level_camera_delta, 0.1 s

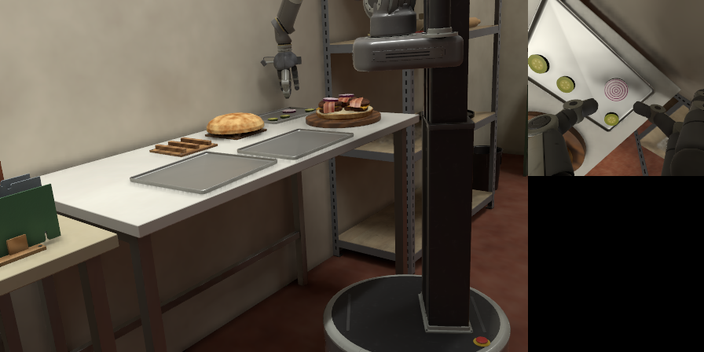R 75 323 2320, 0 100 -2, 12 2 99, 56, tips 0 -41 164, 30 125 157, 0 38 166, -30 125 157. Base. Camera 1252, -2 28 96, 100 8 0

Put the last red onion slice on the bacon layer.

R501501501501500501499t500500500i500500500m500500500r500500501
